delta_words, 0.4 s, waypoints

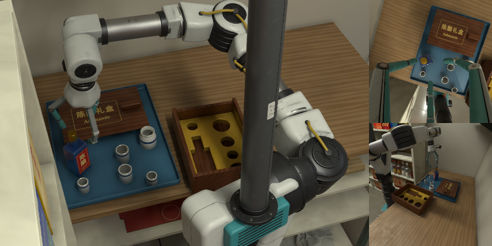R -265 1030 959, -16 97 20, 99 15 8, 80, tips 0 -47 199, 40 23 200, -40 23 199. Base. Camera 1223, 0 73 69, 100 0 0

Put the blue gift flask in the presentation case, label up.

R right 39 down 2 near 7 tipaway 16 ccw 24 tipleft 9 open 1t500500500i500501500m500500500 B500500500
